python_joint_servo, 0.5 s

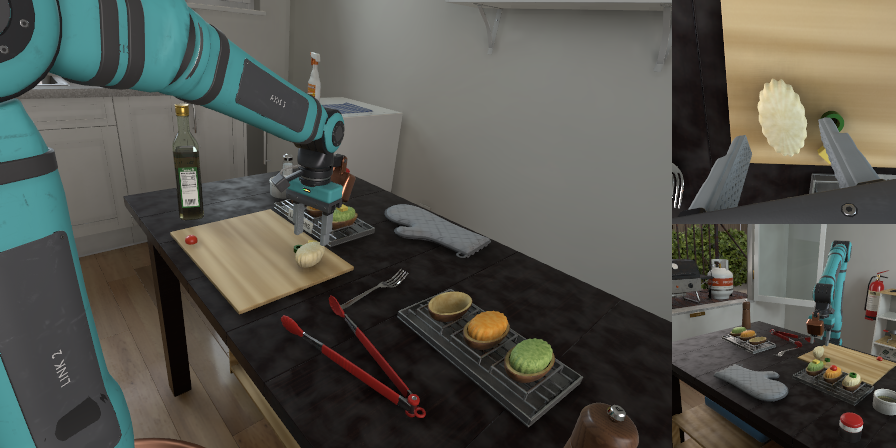R joints -33 -6 118 0 67 8, 487 281 83, 0 0 -100, -43 90 0, 60. Camera 140 -382 474, 47 77 -44, 87 -49 8
arm.servo_j([-0.582, -0.102, 2.066, 0.003, 1.176, 0.134])
arm.gripper.move(0.060)

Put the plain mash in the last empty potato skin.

arm.servo_j([-0.579, -0.103, 2.072, 0.003, 1.170, 0.131])
